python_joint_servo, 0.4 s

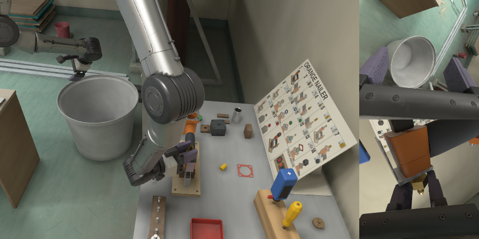R joints -16 51 -76 74 -82 -99 160, 120 -474 200, 94 -33 0, 33 94 0, 28. L joints -23 -4 -14 91 -44 -97 2, 161 236 138, -25 65 -72, 38 75 54, 94. Torso joints 685. Base. Camera -399 -819 891, 59 45 -67, 66 -75 8
right.servo_j([-0.287, 0.897, -1.333, 1.292, -1.431, -1.726, 2.796])
right.gripper.move(0.028)
left.servo_j([-0.406, -0.067, -0.236, 1.585, -0.768, -1.687, 0.028])
left.gripper.move(0.094)
torso.move(0.685)
base.move(0.000, 0.000, 0.000)

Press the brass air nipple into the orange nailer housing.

right.servo_j([-0.284, 0.874, -1.332, 1.249, -1.432, -1.722, 2.816])
right.gripper.move(0.000)
left.servo_j([-0.406, -0.066, -0.236, 1.587, -0.768, -1.687, 0.027])
